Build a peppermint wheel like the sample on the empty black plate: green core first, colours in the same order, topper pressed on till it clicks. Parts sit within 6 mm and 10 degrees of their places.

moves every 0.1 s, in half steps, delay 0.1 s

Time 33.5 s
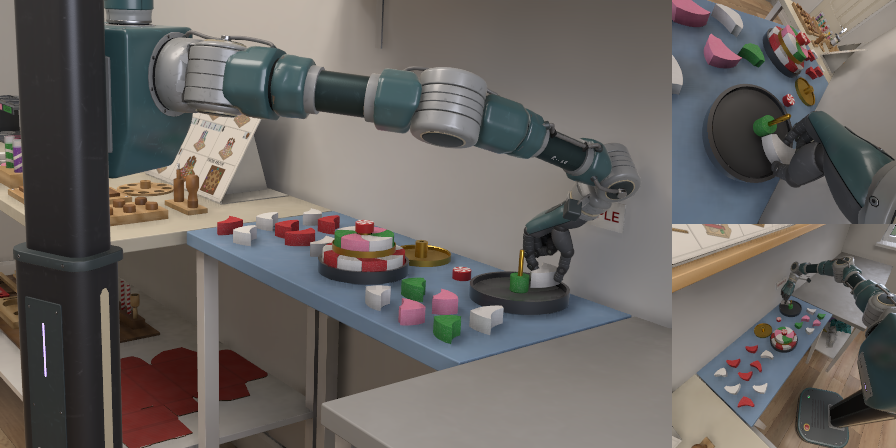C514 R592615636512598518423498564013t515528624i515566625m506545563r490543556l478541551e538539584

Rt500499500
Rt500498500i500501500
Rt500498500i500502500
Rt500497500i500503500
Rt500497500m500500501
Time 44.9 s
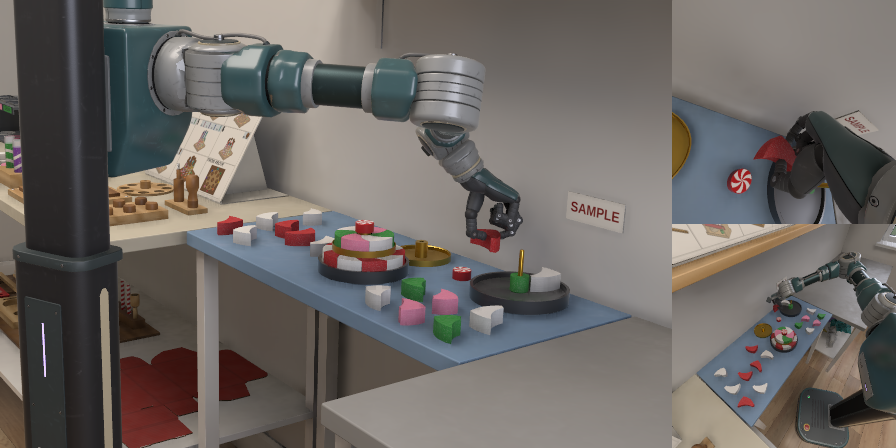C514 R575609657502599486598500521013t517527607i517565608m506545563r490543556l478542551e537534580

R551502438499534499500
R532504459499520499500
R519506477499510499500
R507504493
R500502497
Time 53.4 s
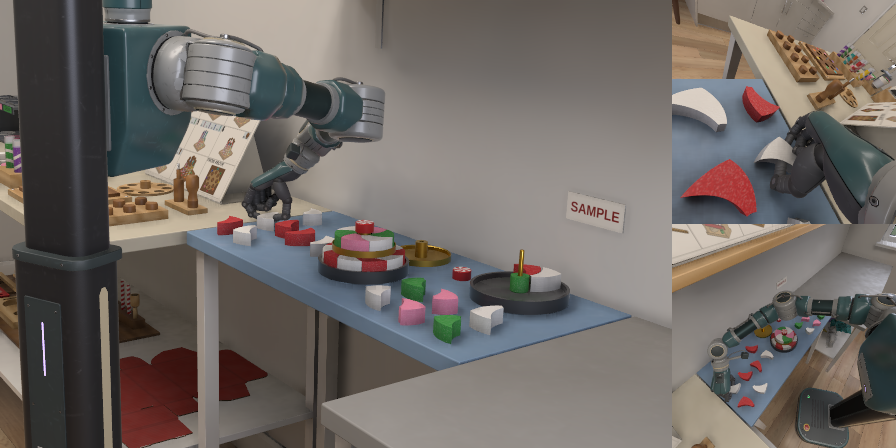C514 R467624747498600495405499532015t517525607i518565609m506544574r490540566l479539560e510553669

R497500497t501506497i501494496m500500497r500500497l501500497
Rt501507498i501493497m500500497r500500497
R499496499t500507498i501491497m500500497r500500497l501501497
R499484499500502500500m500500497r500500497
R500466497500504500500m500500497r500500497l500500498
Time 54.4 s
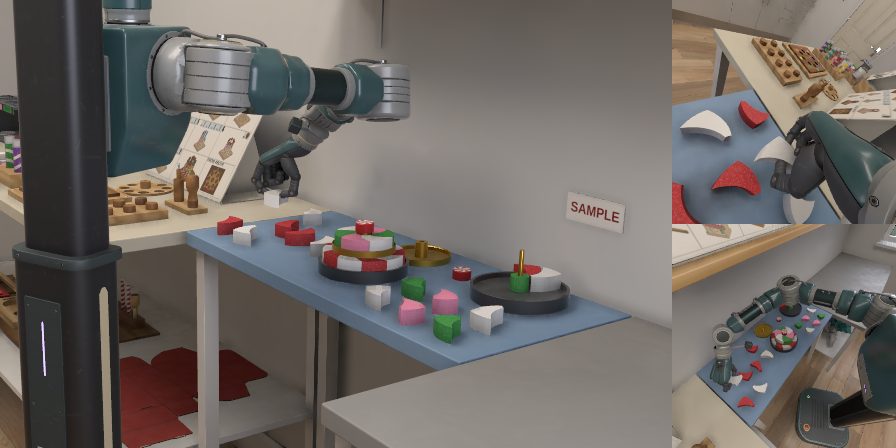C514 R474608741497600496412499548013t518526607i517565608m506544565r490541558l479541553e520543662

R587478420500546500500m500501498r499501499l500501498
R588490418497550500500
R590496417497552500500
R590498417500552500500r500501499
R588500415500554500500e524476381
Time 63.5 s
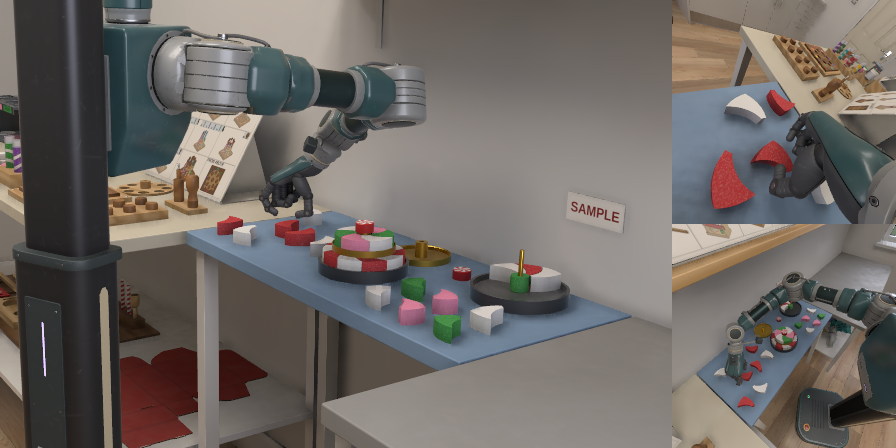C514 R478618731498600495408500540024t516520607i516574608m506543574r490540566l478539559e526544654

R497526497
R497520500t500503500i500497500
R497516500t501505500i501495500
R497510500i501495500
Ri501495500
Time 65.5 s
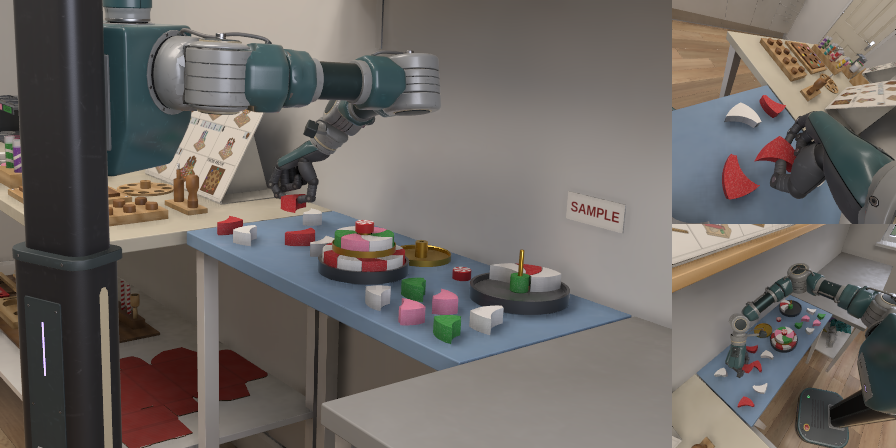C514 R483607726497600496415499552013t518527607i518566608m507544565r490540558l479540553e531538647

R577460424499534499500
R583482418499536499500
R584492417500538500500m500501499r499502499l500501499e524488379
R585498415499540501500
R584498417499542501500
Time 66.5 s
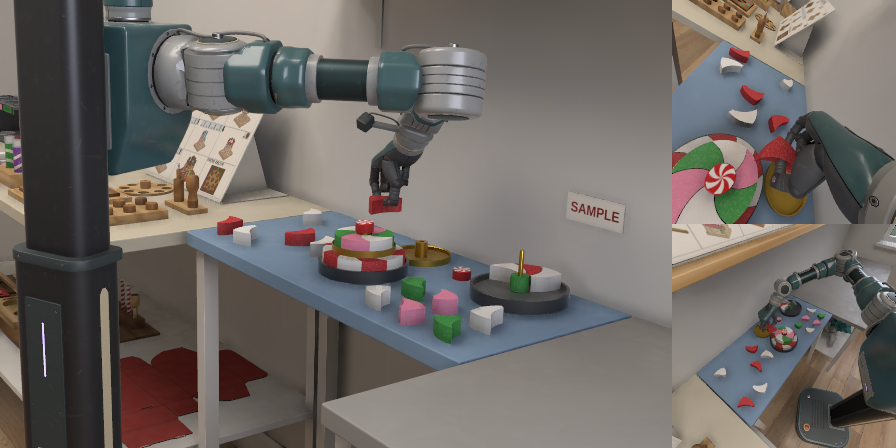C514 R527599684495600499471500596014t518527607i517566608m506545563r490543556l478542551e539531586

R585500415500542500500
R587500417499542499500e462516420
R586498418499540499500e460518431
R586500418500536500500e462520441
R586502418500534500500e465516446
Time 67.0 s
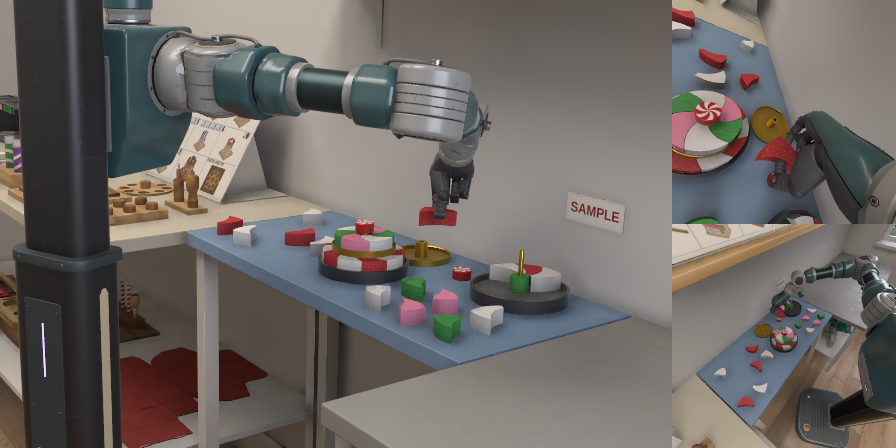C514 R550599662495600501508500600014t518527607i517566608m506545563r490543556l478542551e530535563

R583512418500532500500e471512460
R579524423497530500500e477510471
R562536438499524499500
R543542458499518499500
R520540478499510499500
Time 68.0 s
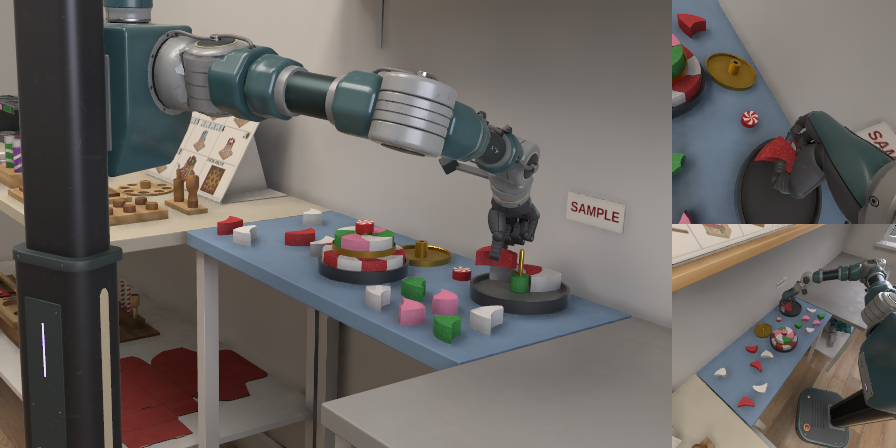C514 R572611641495600501536501593014t518527607i517566608m506545563r490543556l478542551e523538554

hold
hold
R497504500501498499500
R499508501503494497500
R497512500
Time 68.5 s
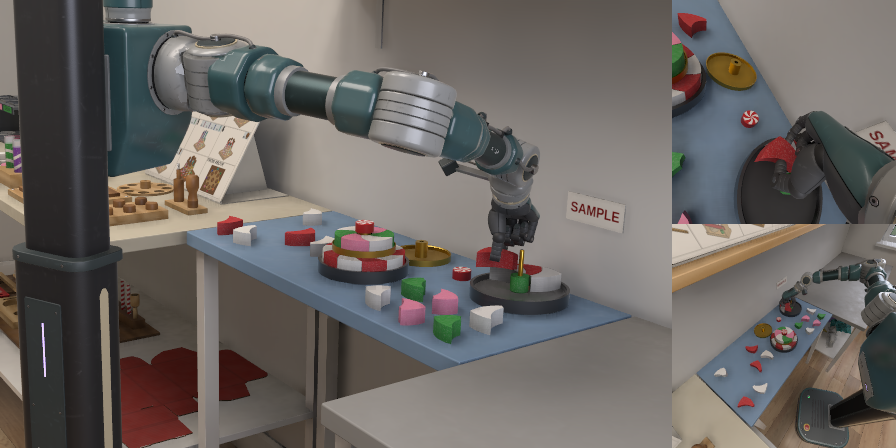C514 R572612641495600502535500594014t517527607i517566608m506545563r490543556l478542551e523538554

R497512500
R499516501499506499500
R502518504500512500500
R499514504500512500500
R499506504500508500500t499505498i501493497
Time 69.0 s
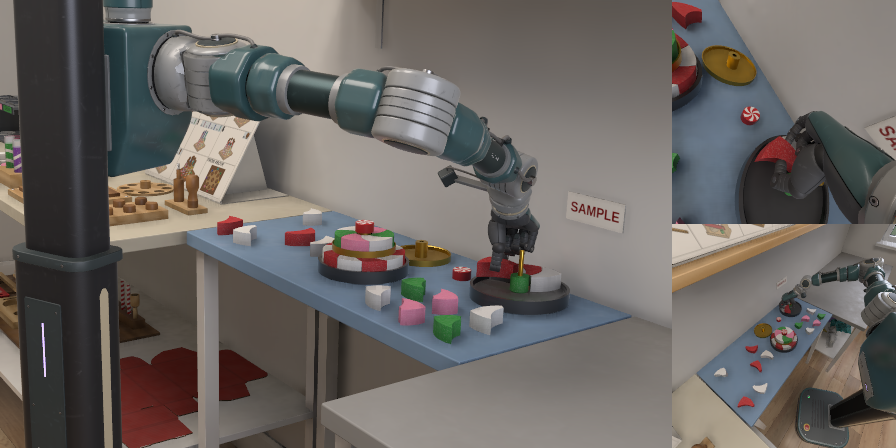C514 R573617642496600502538499592014t517527607i517566608m506545563r490543556l478542551e525537556

Rt500502499i501498499
R497502500t500499500i500501500
Ri500502500
Rt500498500
R497500500t499497500i499503501
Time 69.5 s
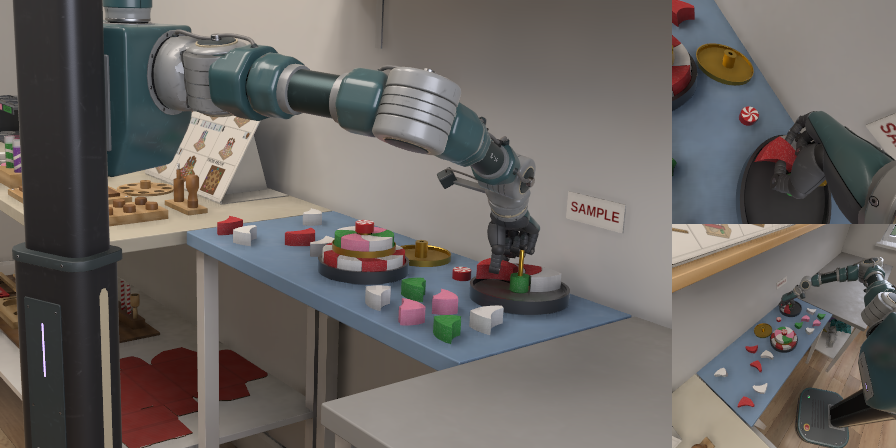C514 R573617642496600502541499591016t517525607i518566607m506545563r490543556l478542551e525537556

Rt499495500i499507501m500499502r500499502l500499501
Rt500497499m500499505r500497503l501497503
Rt500499499i499507501m500500506r500498506l500499504
Rt500501499i499505501m500500506r500499504l501498504
Rt500501500m500500506l501499505
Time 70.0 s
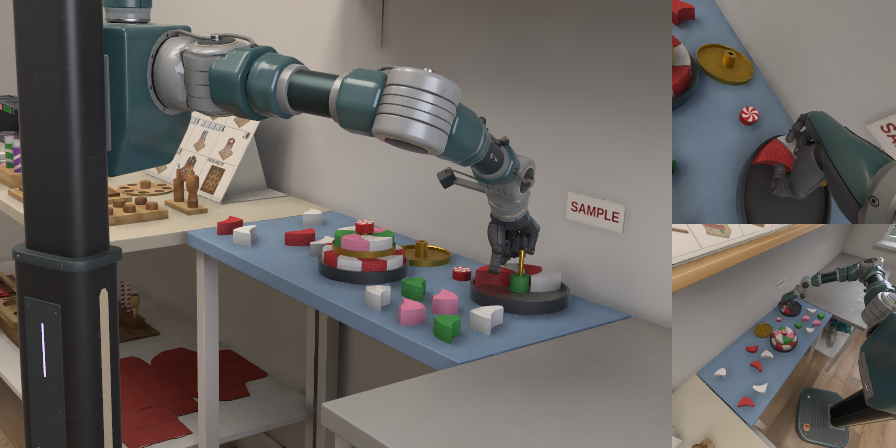C514 R573617642496600502541499591022t517521606i517572607m506545568r490540560l478540554e525537556

Rm500499505r500501504
hold
Rl500500502
Rr500500502
Ri499501502
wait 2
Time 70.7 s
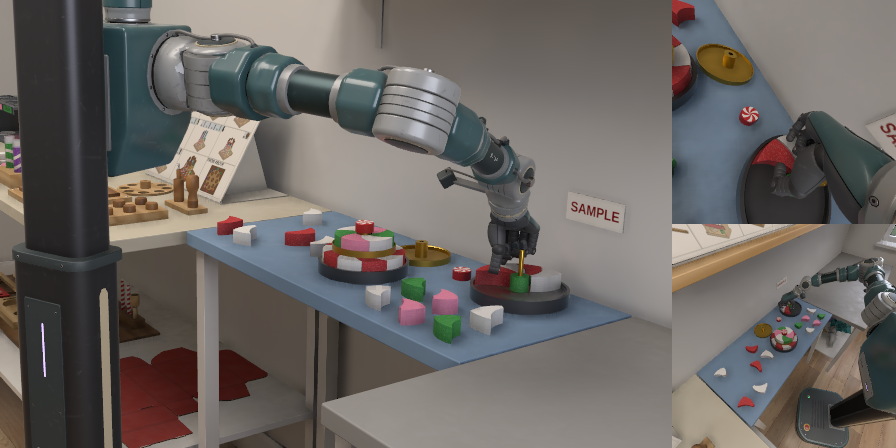C514 R573617642496600503541499591022t517522607i517573607m506544574r490541566l478539560e525537556

R497486500i500501501
R493468502499496499500t500498500i499503501
R478448512500490500500i500502500
R460438523500482500500i500500499
R432442541500476500500
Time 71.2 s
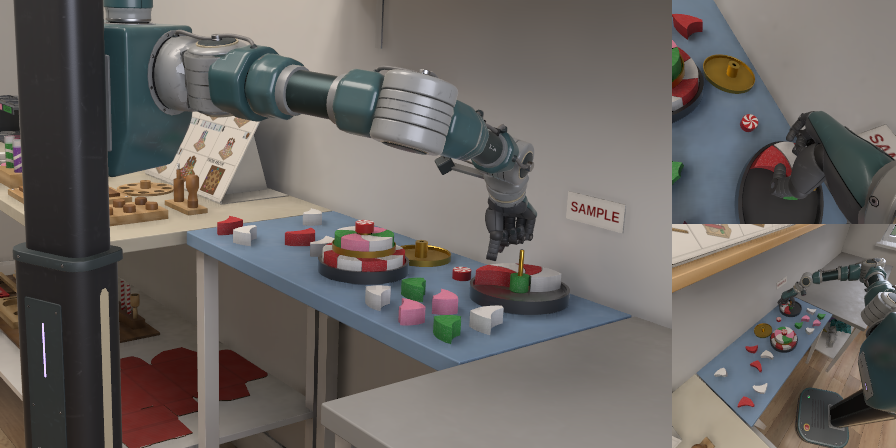C514 R571610644496600502536499593024t517520607i516575609m506544574r490541566l478539560e524537554

R411456556500470500500e506502508
R397474565500464500500e515500519
R394488566500460500500e523496532
R392496564499458501500
R392498564499458501500
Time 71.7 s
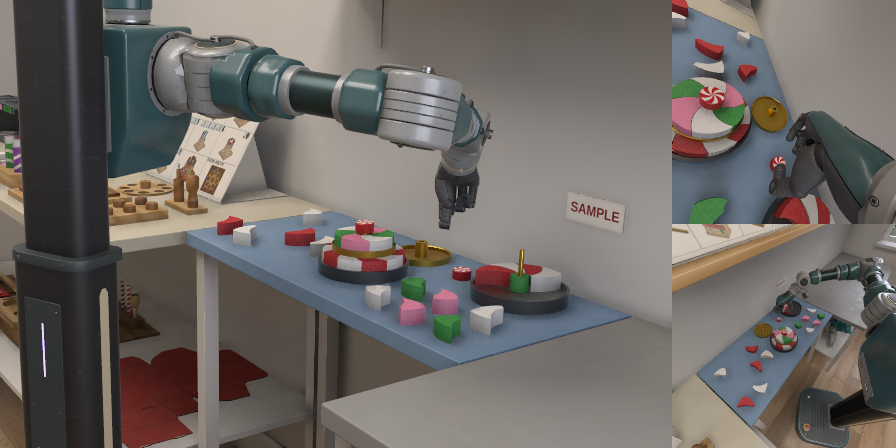C514 R547602659496600501506500600024t517520607i516574608m506544574r490541566l478539560e526537557

R393500567500456500500
R393500567500454500500
R393500567500452500500
R394498566501452501500
R392500564501454501500
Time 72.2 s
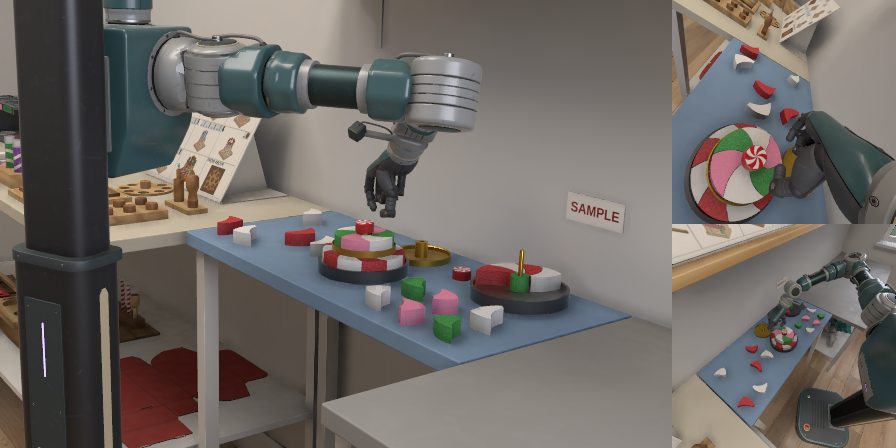C514 R520602677496600498465500594024t517520607i516574608m506544574r490541566l478539560e536534575

R392498564500454500500
R391498566500454500500
R394498566499454501500
R392500564499456501500
R392500564500456500500
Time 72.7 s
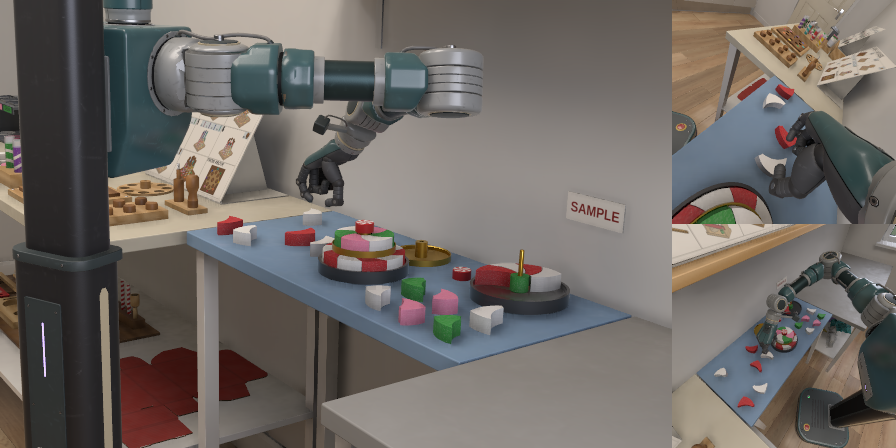C514 R492602694497600496430501571024t517520607i516574608m506544574r490541566l478539560e541533605

R392504564500458500500
R394508566501462501500
R397524563501466501500
R405538557503468500500e447484623
R430552541501474499500
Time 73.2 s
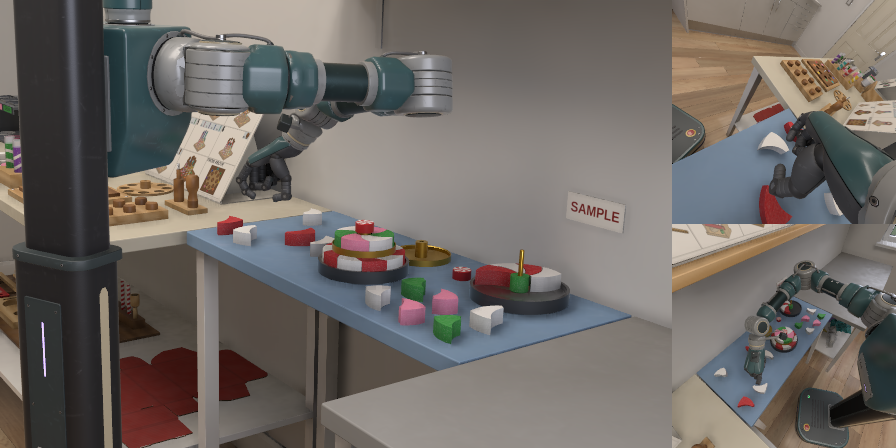C514 R465606711497600494409500542024t517520607i516574608m506544574r490541566l478539560e535537639

R459556527501482499500
R479550508501490501500
R493532502501496501500
R497516500
R497508500
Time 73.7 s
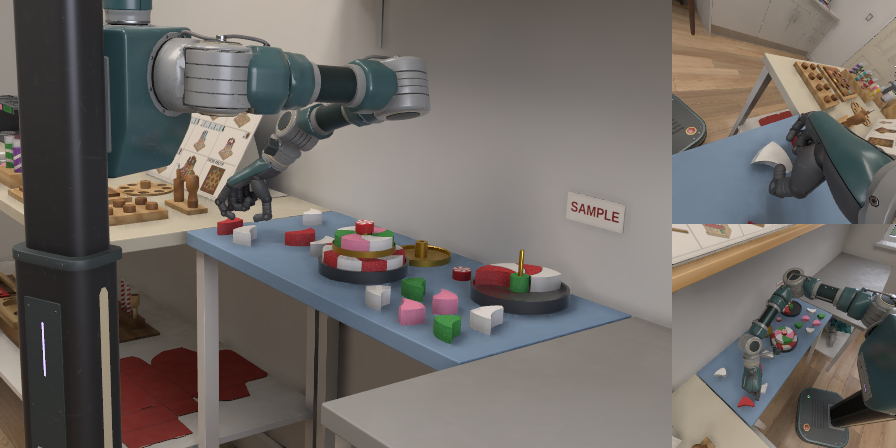C514 R457617716498600494405500531024t517520607i516574608m506544574r490541566l478539560e527540653

hold
hold
R499500499
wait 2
R497510500501500499500
R496520502
R497524500
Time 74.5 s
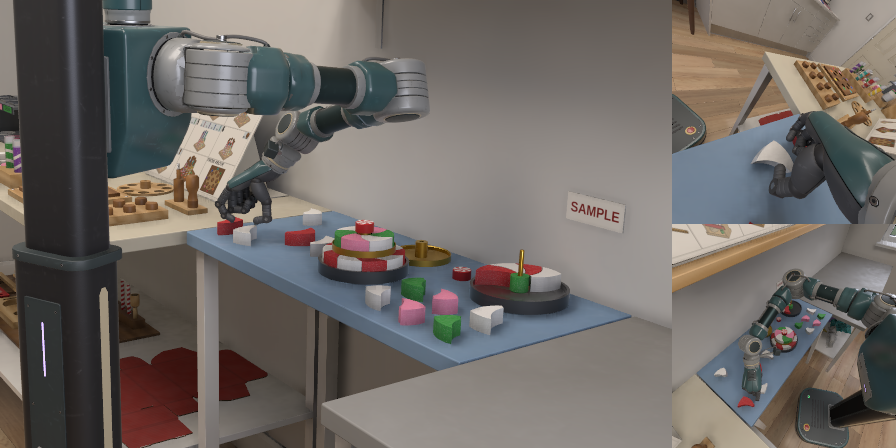C514 R457619717498600495405500531024t517520607i516574608m506544574r490541566l478539560e527541654

R497522500t500503500i500497500
R499516499t500505500i500495500
R499510499i501495500
Ri501495500e499500501
R497502500t501502500i501495500
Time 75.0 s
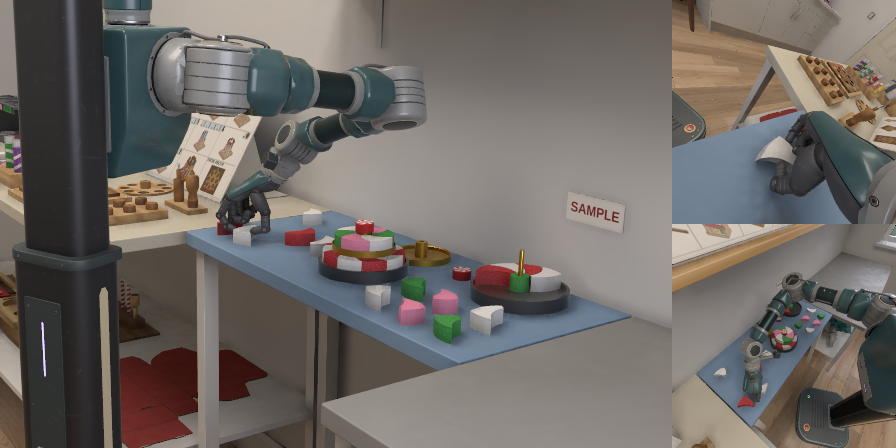C514 R457624717499600495405500531018t517524607i517570608m506544574r490541566l478539560e526545654

Ri500495500
R496500499501500501500t500501500i500499500
Rt499500499i500498499
Rt500503498i501496498m500500497r500500497l501501498
Rt500506498i501494497
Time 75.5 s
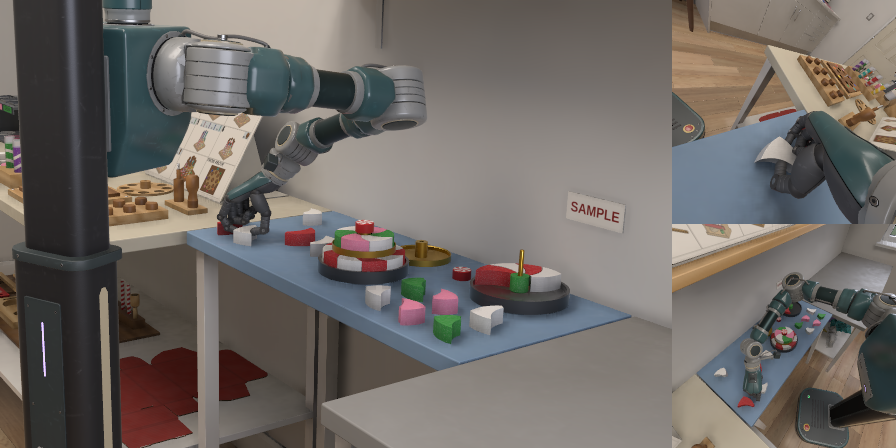C514 R457624717498600496405499531015t517525607i517566608m506544574r490541566l478539560e526544654

Rm500500497r500500497l501500497
R499496499t500507498i501492497m500500497r500500497l501500497
R499484499m500500497
R499468499500502500500i502491497m500500497r500500497l500500498
R501444496500506500500t501507497m500500497r500500497l500500498e510462492
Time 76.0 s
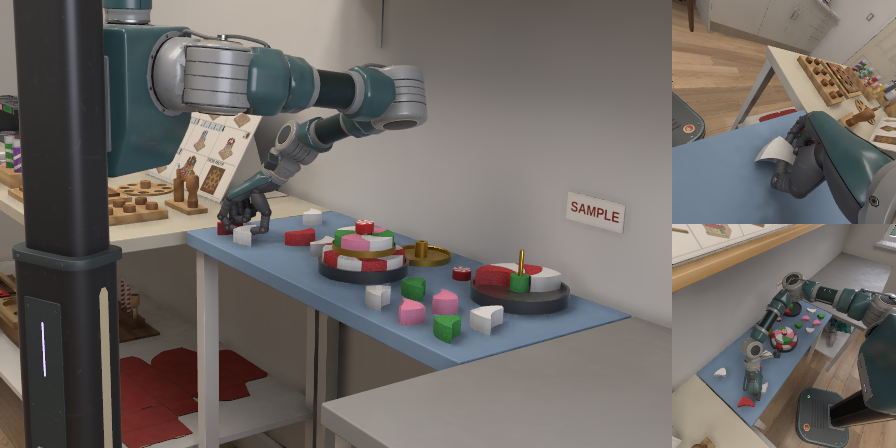C514 R457623717498600496405499531013t517527607i517565608m507544569r490541561l479540555e526544654

R509424490499508499500m500500497l500500498
R527410479499512499500i501491496m500500497r500501497l500501498
R547408464500518500500
R566424449500520500500m500501498l500501498e544452407
R581448438500520500500e542466392
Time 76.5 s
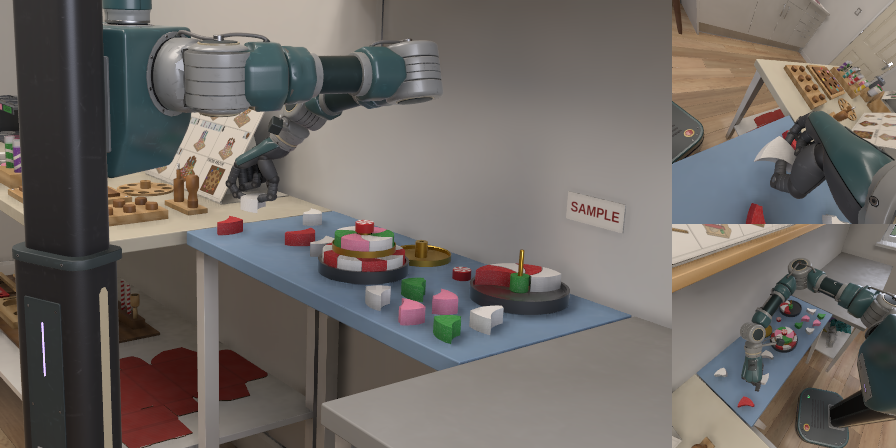C514 R463603713498600496408500540013t518527607i517565608m507544564r490541557l479540552e532532645

R589472432499522499500t500507497r500501499l500501499
R593488431497524500500
R595496429497524500500
R595498429500524500500e510506374
R593498428500526500500e500506375
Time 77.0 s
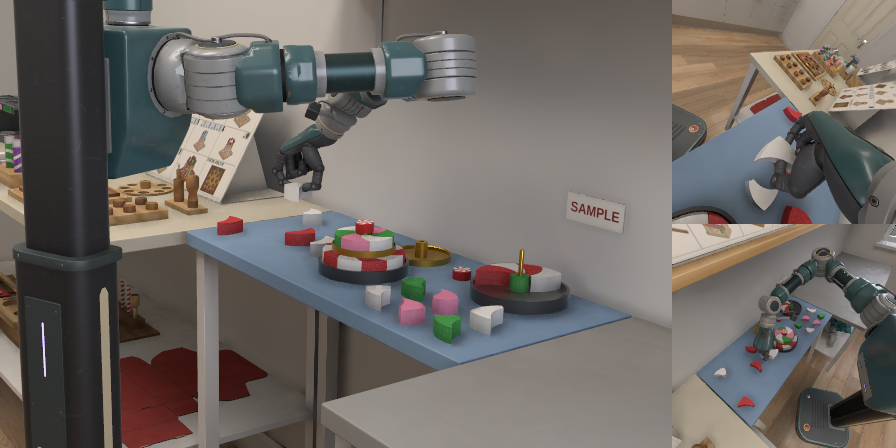C514 R487596695497600496418500558014t518527607i517565608m507545563r490542556l478541551e541528613

R593498431499526499500e492510381
R595500429499526499500e482512389
R595500429499526499500
R595500429499526499500
R595498429499526499500
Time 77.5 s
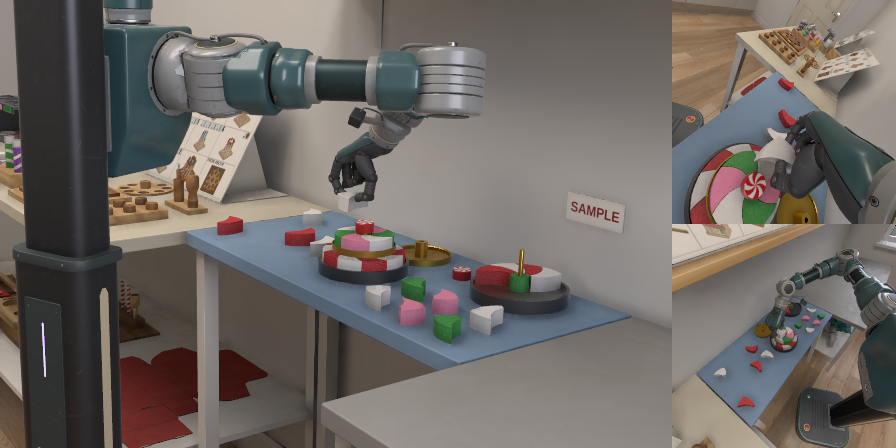C514 R512596676496600497434499575014t518527607i517565608m507545563r490542556l478541551e538531583

R595498429500526500500
R595498429500526500500
R595500429499526499500
R593500431499524499500
R593502431499522499500
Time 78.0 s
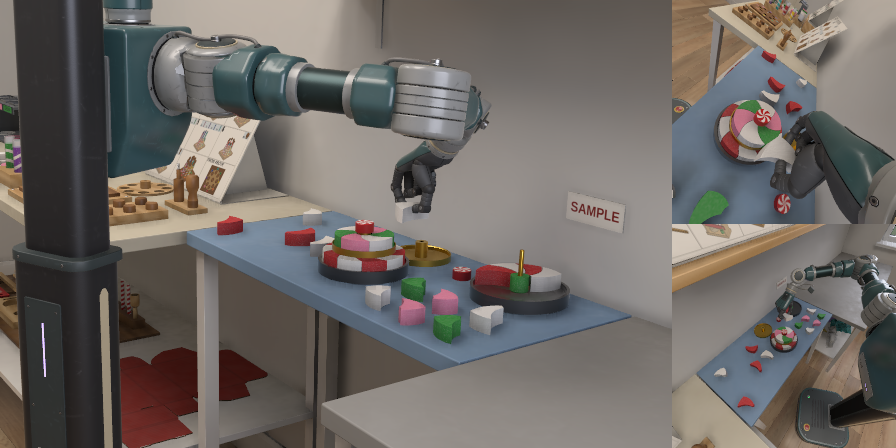C514 R538596658496600498454499589014t518527607i517565608m507545563r490542556l478541551e529535562

R595506429499520499500
R592520432500520500500e487512485
R585536437500518500500
R562548453499514499500
R538554470499510499500
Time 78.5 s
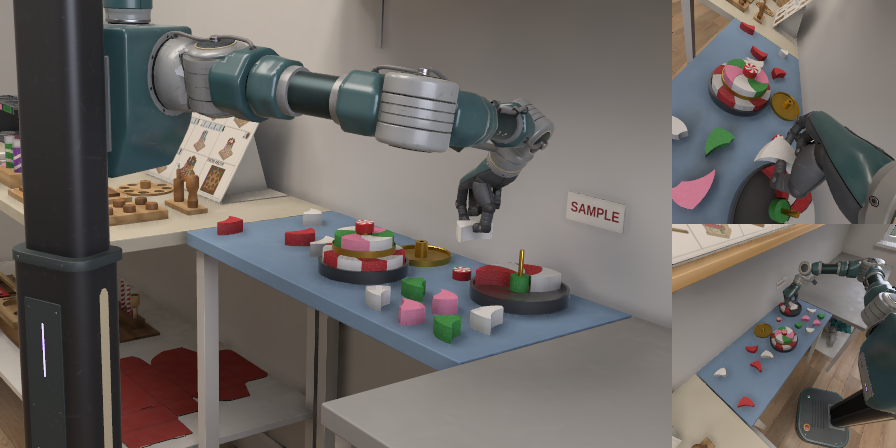C514 R562600640495600499472499596014t518527607i517565608m507545563r490542556l478541551e525537556

R516544488499506499500
R504532496
R497516500
R497506500t499507496r499501499
hold
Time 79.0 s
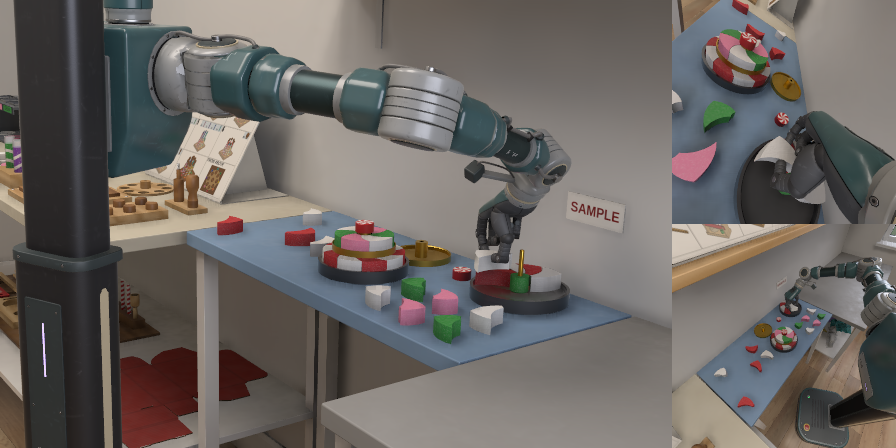C514 R568611636495600498476500597014t518527607i517565608m507545563r490542556l478541551e526537558

hold
hold
R497502500501500499500
R499508501503498497500
R499514501
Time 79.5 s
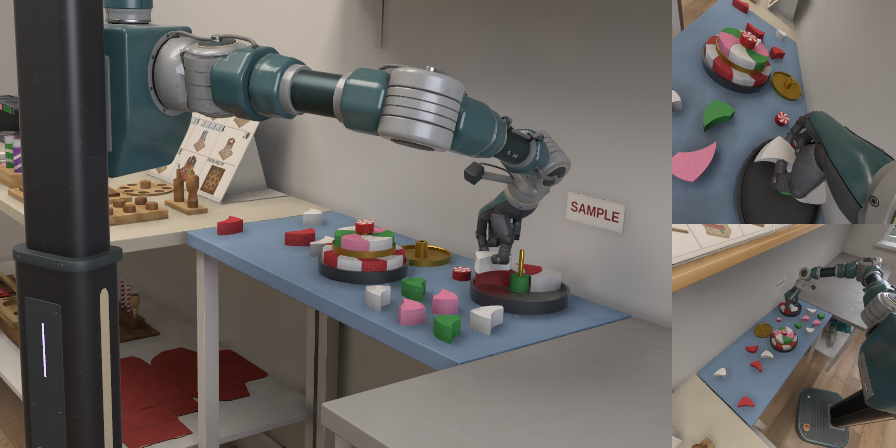C514 R568611636495600499476500597014t517527607i517565608m507545563r489543556l478542551e526537558

R497514500
R497516500500504500500
R499518501500508500500
R497514503500508500500
R497506503501506499500t499505498i501493497
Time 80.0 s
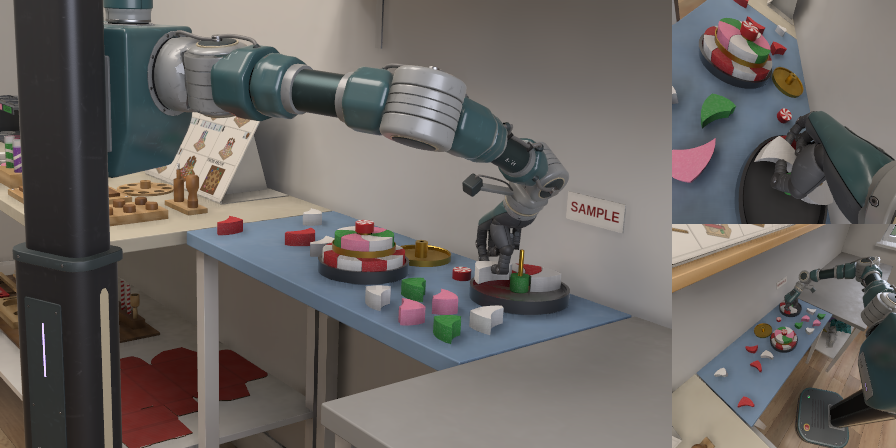C514 R568616636496600499478500598014t517527607i517565608m507545563r489543556l478542551e527536559

Rt500502499i501498499
Rt500499500i500501500
Ri500502500
Rt500498500i499502501
Rt499497500i499503501
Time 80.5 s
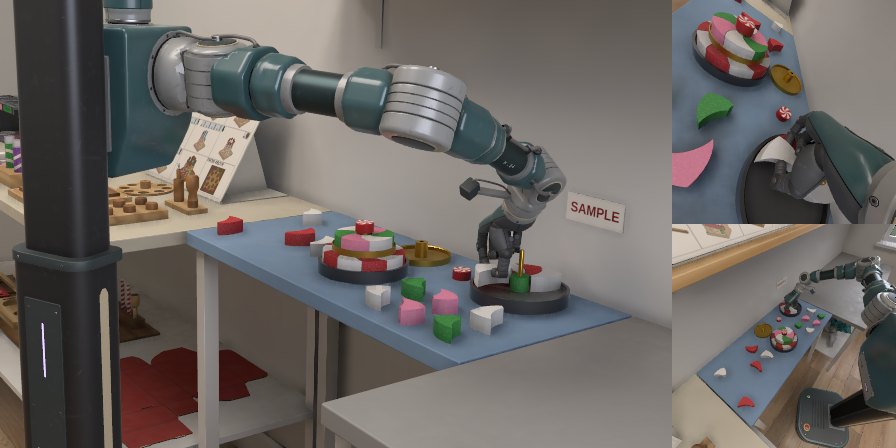C514 R568617636497600500481499598015t517526607i518566607m507545563r489543556l478542551e527537559

R497500500t499495500i499507501m500500502r500499501l500499501
Rt500497499i499507500m500499505r500499502
Rt500499499i499507500m500500506r500500505l501498505
Rm500500506r500499504l501499504
Rt500501500m500500506r500499506l501498504
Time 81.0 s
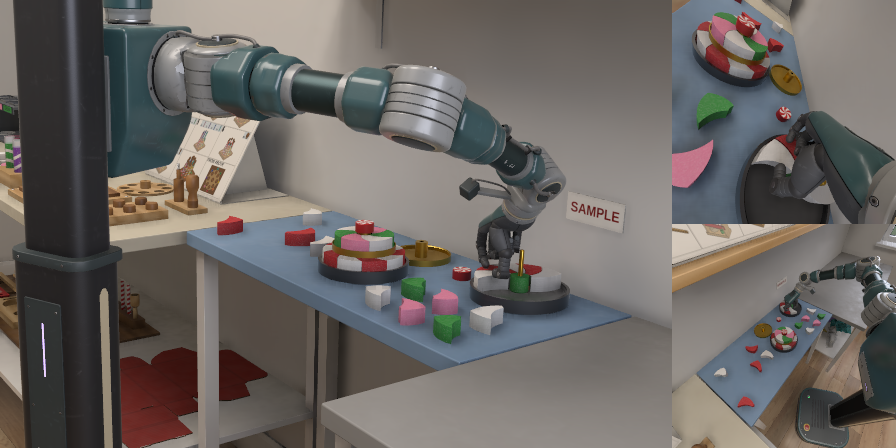C514 R568617636497600500481499598022t516521606i517572607m507544568r490542558l478540553e527537559

Ri499502501r500499505l501500504
Rr500499504
Rr500500502l500500502
Ri499501502r500500501l500500501
Rl500500501
Ri500500502m500500501
hold
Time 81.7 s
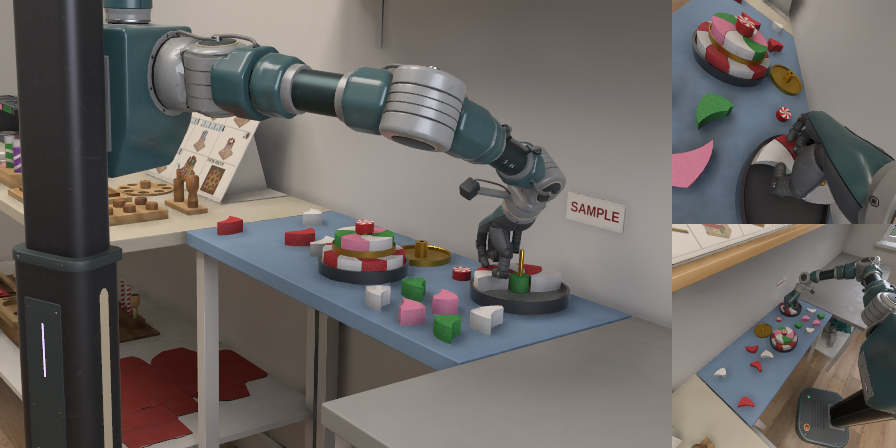C514 R568617636497600500481499598022t516522606i517573608m507544574r490541566l479539560e527536559

hold
R497486500i500500501
R493468502t500498500i499503501
R479448514500496500500i500502500
R462436527500492500500t500498500i500501499
R436442550499488499500
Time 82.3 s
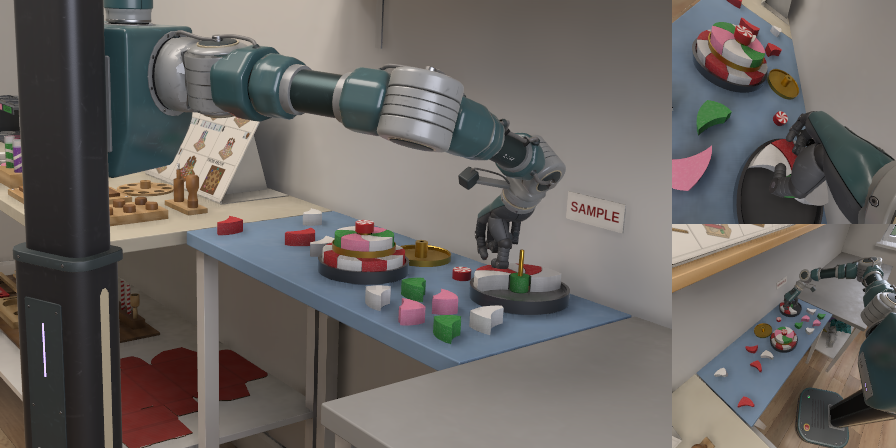C514 R567611637496600500480499598024t516521606i516575609m507544574r490541566l479539560e526537557

R415456566499484501500
R403476577499482501500
R402488578500482500500
R400496579500482500500
R400498579500480500500
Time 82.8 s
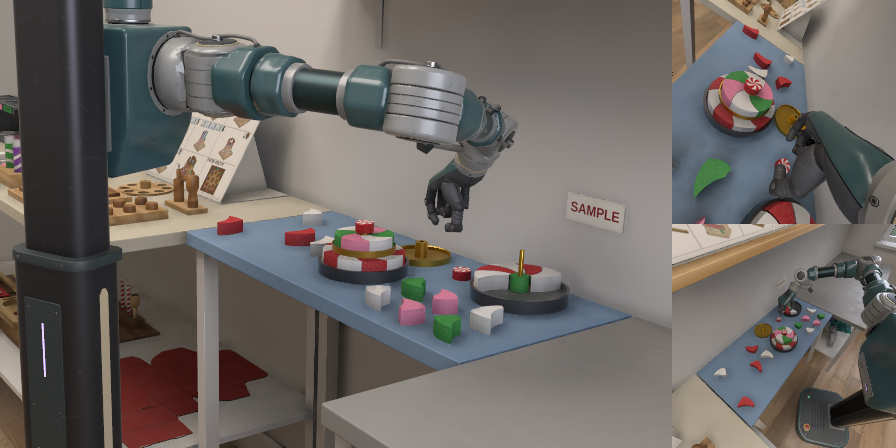C514 R546602654497600499466500594024t516520606i516574608m507544574r490541566l479539560e528535561

R399500578500478500500
R399498578501478501500
R399498578501478501500
R399498578500478500500
R399498578500478500500
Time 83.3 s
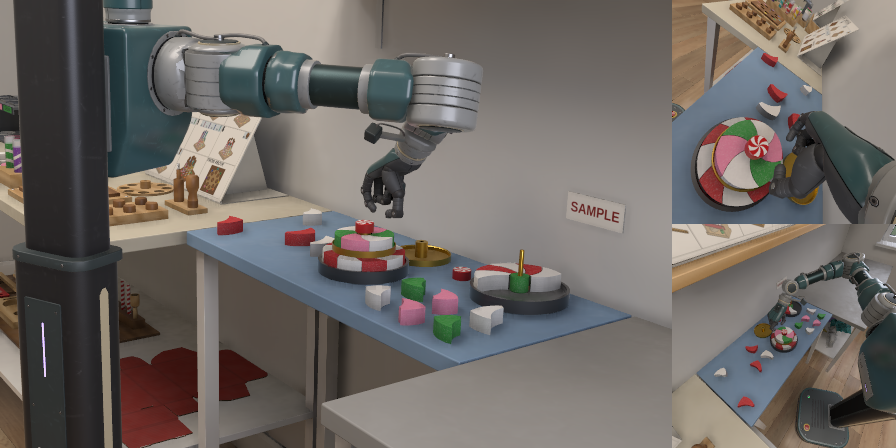C514 R521602675497600498449500586024t516520606i516574608m507544574r490541566l479539560e537534579

R400500577500476500500
R400500577501478501500
R399498578501478501500
R399498578500478500500
R402498578500478500500
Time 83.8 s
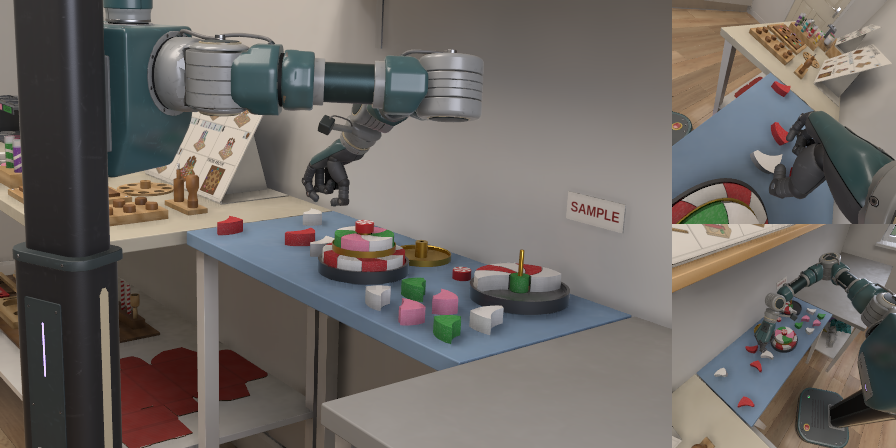C514 R495602696497600497432500574024t516520606i516574608m507544574r490541566l479539560e541534608

R400500577500480500500
R400500577501480501500
R400502577501480501500
R400506577500482500500
R403522574501484499500
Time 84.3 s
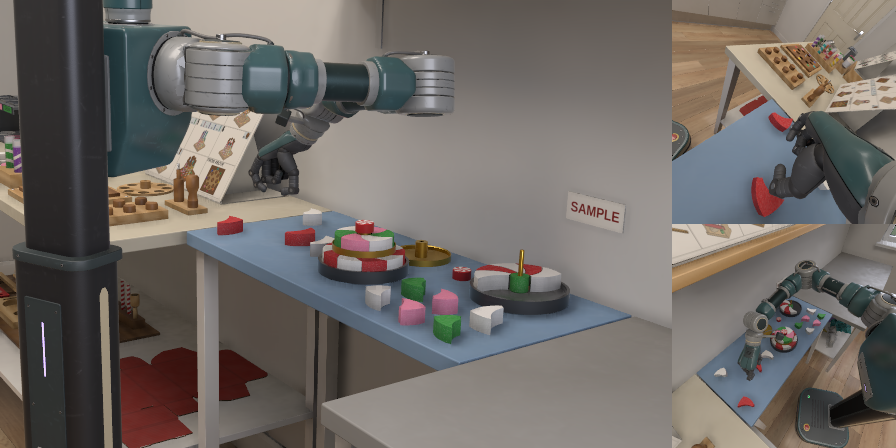C514 R470602717497600495419500559024t516520606i516574608m507544574r490541566l479539560e534538640

R410540569503486500500e427462612
R434554551501488501500
R463554534501492499500
R482552511
R494532503503498500500
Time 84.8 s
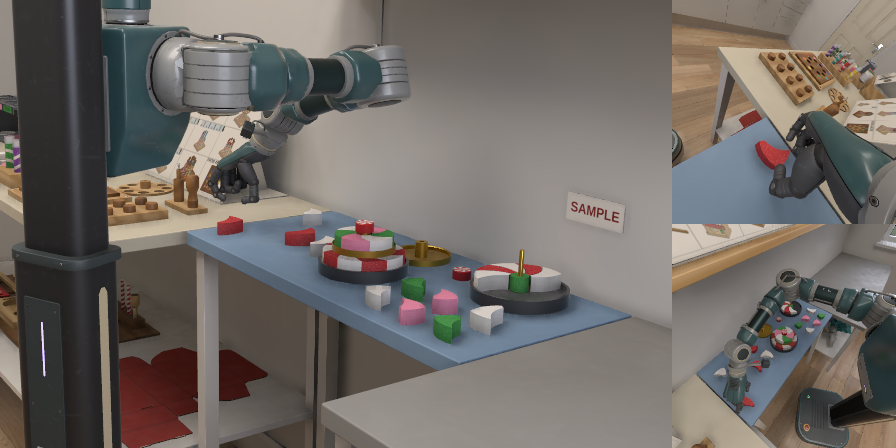C514 R450613733498600494413501548024t516520606i516574608m507544574r490541566l479539560e519538664

R499518499
R497508500
hold
hold
R499500499
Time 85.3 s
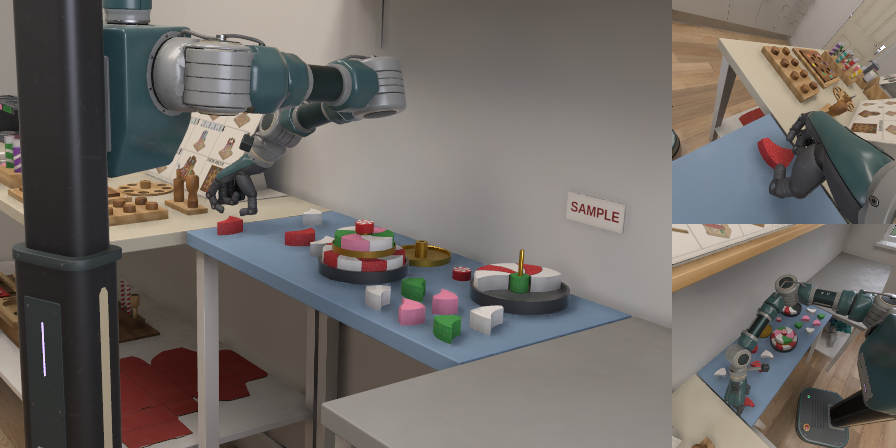C514 R449618734498600495412500548024t516520606i516574608m507544574r490541566l479539560e518541665

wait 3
R499510499
R499522499
R499526499
R497522500t500503500i500497500
R497514500t501505500i501495500
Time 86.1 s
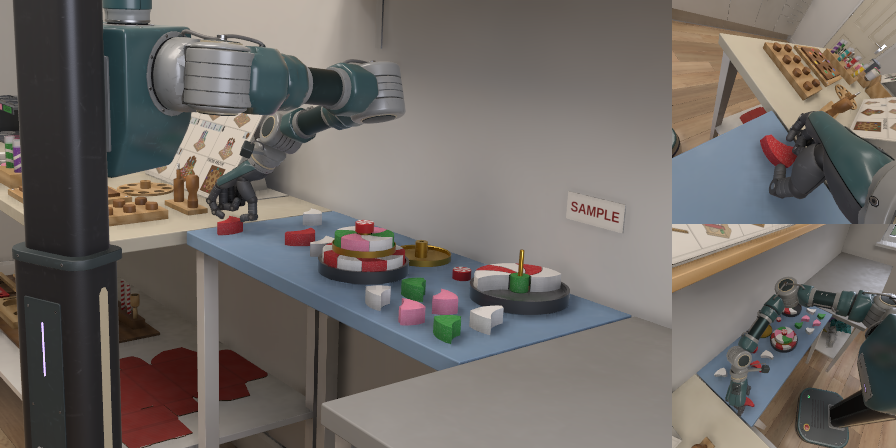C514 R450621733497600495412500548024t516520606i516574608m507544574r490541566l479539560e517544665

R497510500i501495500
Ri501495500
Rt500502500i500495500
Ri500495500
R499500499t500498500i500499500
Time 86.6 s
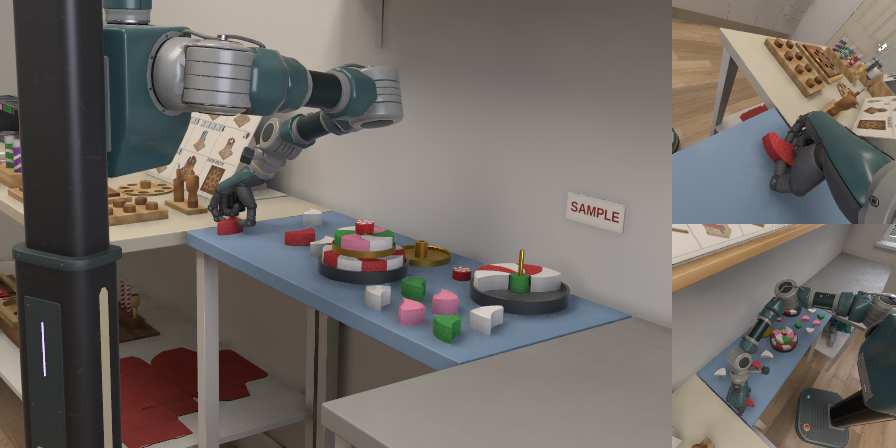C514 R450624734498600495412500548016t517525607i517567608m507544574r490541566l479539560e517546665

Rt500501499i501497498m500499499r500500499l500500499
Rt500505498i501495497m500500497r500500497l501500497
Rt500508498i501494497m500500497
Rt500506498m500500497r500500497l501501497
R496496499t500508498i501491497m500500497r500500497l501500498e499494501
R496484499501502501500m500500497l500500498e503486500
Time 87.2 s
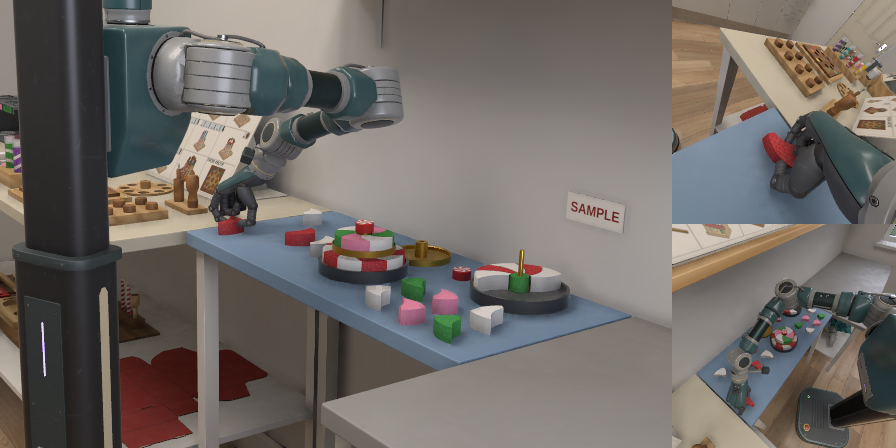C514 R450624734498600495412500548015t517526606i517566608m507544571r490541562l479540556e517546665

R499468499501506501500m500500497r500500497l500500498
R504446496500514500500
R512424492499524499500m500500497r500501497l500501498
R529410480499538499500e530404468
R548408465500548500500m500500497r500501498l500501498
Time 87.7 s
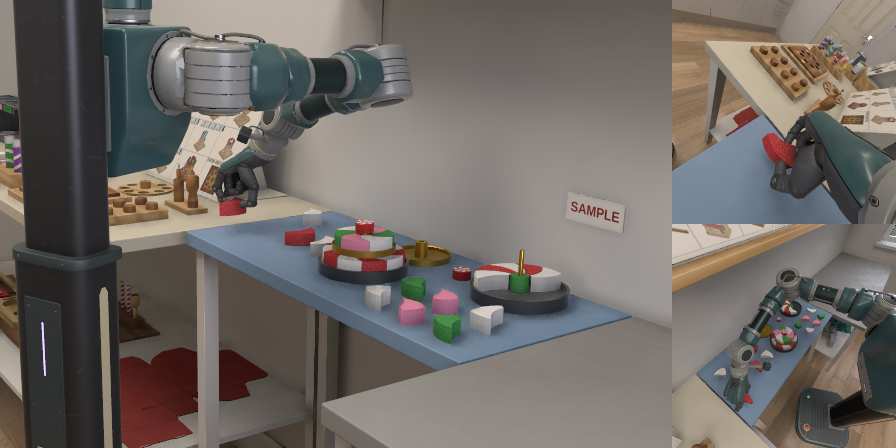C514 R452611733497600496419500559015t517526607i517566608m507544566r490541558l478540553e520536663

R569424449500554500500
R581448436500558500500
R586472430499562499500m500501498r500501499l500501499
R587486428499562501500
R585496431499564501500
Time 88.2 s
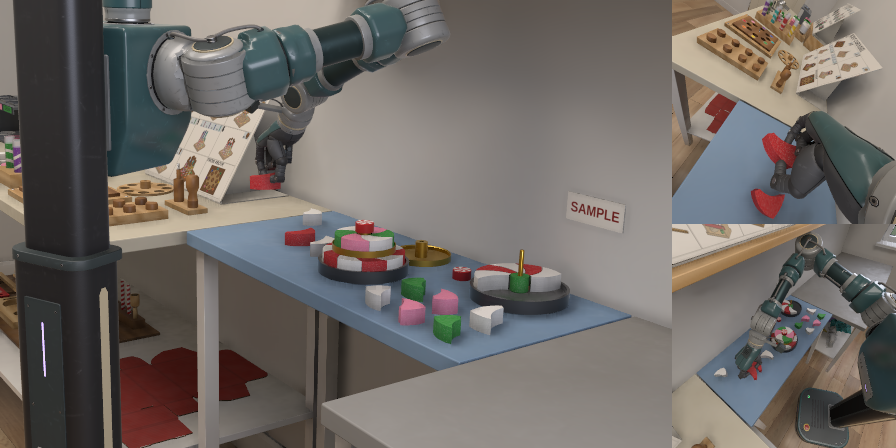C514 R472596718495600498459500591015t517526607i517566608m507544563r490542556l478542551e530512643

R583500433497564500500
R581500436499564499500e528528404
R579502434499564499500e521526406
R576500434499564499500e514524410
R576502434499564499500
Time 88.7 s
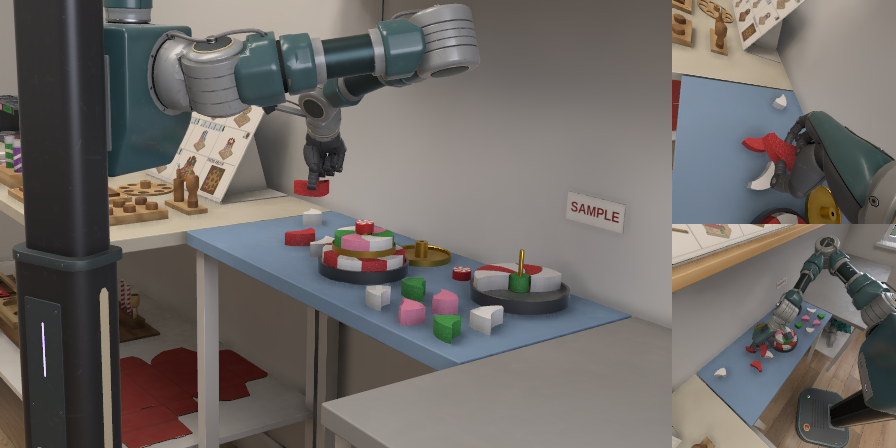C514 R494596700494600501515499599015t517526607i517566608m507545562r490542556l478542551e540518616

R574502434499564499500e504540422
R574502434497564500500
R572500433497564500500
R572500433499564499500
R571500432499564499500
